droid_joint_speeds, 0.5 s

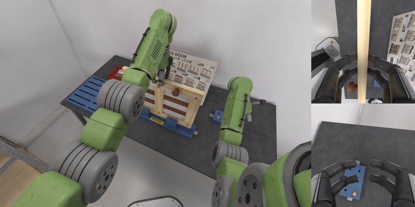R joints 30 9 37 63 108 124 -57, 462 -554 868, -13 -48 -87, -92 39 -7, 24, tips 19 -20 131, 18 20 131, -18 20 131, -18 -20 131. L joints -30 64 26 20 124 142 -60, 618 -115 1057, 0 0 -100, 82 -57 0, 15, tips 18 14 145, 18 -17 146, -18 -17 145, -18 14 145. Torso joints 691. Base. Head -9 52. Camera 110 -14 1531, 61 -9 -79, -15 -99 0

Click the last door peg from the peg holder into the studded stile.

[0.05, 0.23, -0.11, -0.24, 0.54, 0.10, -0.30, 0.81, 0.000, 0.000, 0.000, 0.000, 0.000, 0.000, 0.000, 0.000, 0.000, 0.000, 0.000, 0.000, 0.00, 0.00, 0.00, 0.00, 0.00, 0.00, 0.00, 1.00, 0.000, 0.000, 0.000, 0.000, 0.000, 0.000, 0.000, 0.000, 0.000, 0.000, 0.000, 0.000, 0.000, 0.000, 0.000, 0.000, 0.00, 0.00]
